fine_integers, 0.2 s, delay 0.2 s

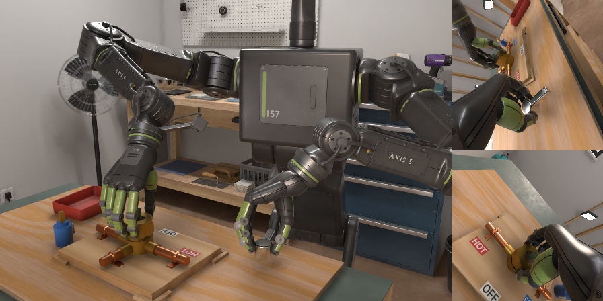R 512 -166 82, 0 0 -100, 99 11 0, 49, tips 16 16 124, 21 79 126, 4 81 126, -13 73 122, -28 75 109. L 454 51 52, 33 3 -94, -10 100 0, 25, tips 15 -28 124, 21 -68 125, 4 -67 125, -12 -63 122, -28 -65 109. Base. Camera 1094 258 405, -89 -39 -26, -40 92 -1
51224,-16562,8179,-20922,-23405,49,4874,1640,1605,12431,2114,7901,12555,352,8056,12556,-1250,7254,12174,-2757,7484,10908,45375,5080,5174,-1345,27999,219,2482,1549,-2778,12436,2093,-6840,12513,423,-6681,12515,-1239,-6305,12179,-2791,-6483,10950,0,0,0

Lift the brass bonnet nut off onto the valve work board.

50996,-16796,8165,-13887,-28176,12,3426,1455,4680,11633,2043,6039,12239,389,6835,12328,-1244,6879,12082,-2751,7468,10907,45370,5085,5193,-1346,27999,233,965,1680,-4455,11953,1990,-5583,12148,495,-6213,12332,-1237,-6310,12177,-2784,-6472,10949,-5,-4,-4
